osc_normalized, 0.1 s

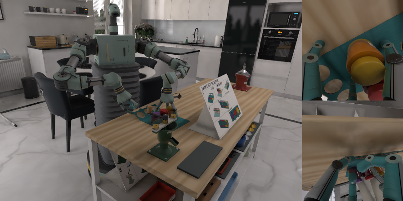R 430 -12 40, 22 42 -88, -3 91 42, 9, tips 0 0 146, 16 10 108, -17 10 108. L 486 203 13, 1 -1 -100, 91 41 1, 142, tips 0 83 146, 71 -41 146, -71 -41 146. Base. Camera 1528 -417 566, -84 41 -36, 43 90 3

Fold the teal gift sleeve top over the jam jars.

[0.002, 0.002, 0.000, 0.000, 0.000, 0.000, 0.77, 0.000, 0.000, 0.000, 0.000, 0.000, 0.000, 0.000, 0.000, 0.000, 0.000, 0.000, 0.000, 0.000, 0.000, 0.000, -0.87, 0.000, 0.000, 0.000, 0.000, 0.000, 0.000, 0.000, 0.000, 0.000, 0.000, 0.000, 0.000]
